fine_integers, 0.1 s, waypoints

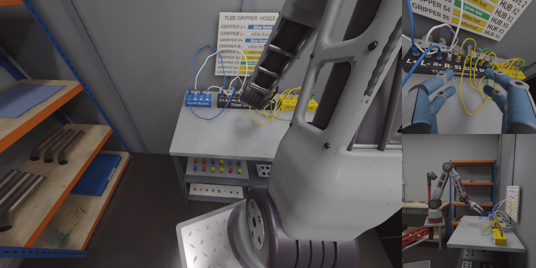R 754 -253 145, 64 -57 -51, -43 -82 37, 55, tips 18 -35 147, 18 36 146, -18 36 147, -18 -35 146. Camera 287 166 500, 64 -20 -74, -30 -95 0
75362,-25274,14509,23187,-3161,11055,5467,1834,-3506,14674,1842,3561,14646,-1842,3568,14684,-1842,-3524,14649

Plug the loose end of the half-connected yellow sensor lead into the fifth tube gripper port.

73300,-24483,16742,24796,-3706,9819,5479,1834,-3492,14673,1842,3551,14718,-1842,3622,14676,-1842,-3513,14655
